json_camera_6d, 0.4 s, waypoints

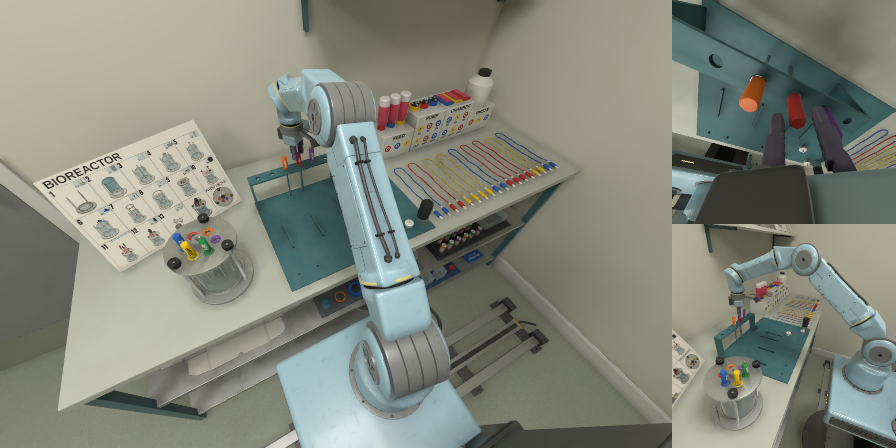R -130 -221 855, 0 63 78, 40 -71 57, 28. Base. Camera 710, 0 -63 -78
{"arm": {"position": [-0.130, -0.221, 0.855], "rotation": [-0.916, -0.313, 0.250, 0.400, -0.714, 0.574], "gripper": 0.028}, "base": [0.000, 0.000, 0.000]}

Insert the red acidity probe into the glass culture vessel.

{"arm": {"position": [-0.128, -0.217, 0.867], "rotation": [-0.917, -0.313, 0.249, 0.400, -0.714, 0.574], "gripper": 0.028}, "base": [0.000, 0.000, 0.000]}
